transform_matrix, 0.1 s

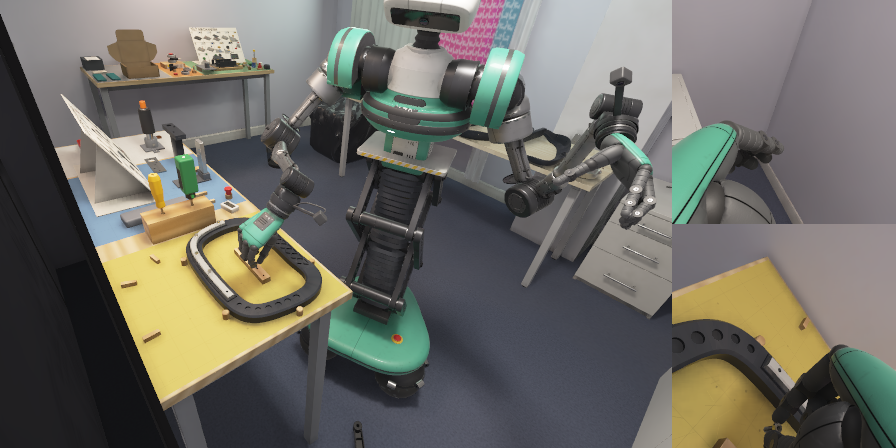R 526 -200 79, -1 -22 -98, 97 -22 4, 0, tips 15 36 124, 16 57 125, 7 43 71, -10 40 63, -21 39 58. L 396 407 398, 64 -49 -59, -61 -80 0, 96, tips 15 12 123, 21 -106 124, 4 -106 125, -13 -107 122, -28 -104 102. Base. Camera 1053 217 656, -76 -31 -56, -43 90 8
right matrix: 0.226 0.974 -0.012 0.526 0.950 -0.223 -0.216 -0.200 -0.213 0.037 -0.976 0.079; gripper: 0.000; thumb: 0.015 0.036 0.124; index: 0.016 0.057 0.125; middle: 0.007 0.043 0.071; ring: -0.010 0.040 0.063; little: -0.021 0.039 0.058
left matrix: 0.471 -0.605 0.641 0.396 -0.356 -0.796 -0.489 0.407 0.807 0.002 -0.591 0.398; gripper: 0.096; thumb: 0.015 0.012 0.123; index: 0.021 -0.106 0.124; middle: 0.004 -0.106 0.125; ring: -0.013 -0.107 0.122; little: -0.028 -0.104 0.102
base: 0.000 0.000 0.000

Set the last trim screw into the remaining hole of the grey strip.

right matrix: 0.151 0.989 0.005 0.573 0.965 -0.146 -0.217 -0.209 -0.213 0.037 -0.976 0.083; thumb: 0.015 0.039 0.123; index: 0.016 0.055 0.125; middle: 0.007 0.043 0.070; ring: -0.010 0.040 0.062; little: -0.021 0.040 0.057
left matrix: 0.472 -0.605 0.641 0.396 -0.356 -0.796 -0.489 0.407 0.806 0.002 -0.591 0.398
